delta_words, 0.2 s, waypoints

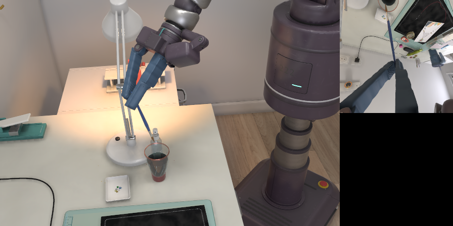R -119 541 767, -54 66 -52, 73 5 -69, 3. Camera 863, -2 60 80, 100 4 0

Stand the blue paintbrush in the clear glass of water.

R right 6 down 13 near 2 close 3
